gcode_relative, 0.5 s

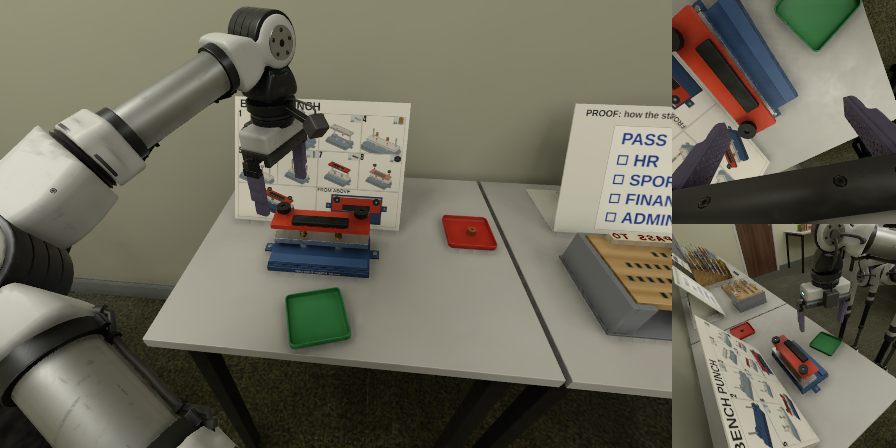R 695 133 217, 0 0 -100, -94 34 0, 110. Base. Head 5 40. Camera 255 7 516, 76 6 -64, 8 -100 0

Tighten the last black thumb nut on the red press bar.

M2
